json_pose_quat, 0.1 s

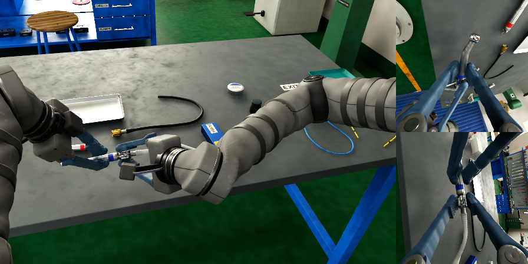R 621 -49 96, 89 -9 -44, 40 -29 87, 16. L 655 -5 101, -4 -54 -84, 75 -58 34, 13. Camera 206 290 588, 44 -64 -63, -80 -60 4
{"right": {"position": [0.621, -0.049, 0.096], "rotation": [0.344, 0.695, 0.489, 0.400], "gripper": 0.016}, "left": {"position": [0.655, -0.005, 0.101], "rotation": [0.249, 0.878, 0.388, -0.131], "gripper": 0.013}}

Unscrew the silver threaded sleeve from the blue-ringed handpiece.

{"right": {"position": [0.619, -0.047, 0.097], "rotation": [0.530, 0.539, 0.474, 0.451], "gripper": 0.000}, "left": {"rotation": [0.253, 0.876, 0.389, -0.131], "gripper": 0.000}}
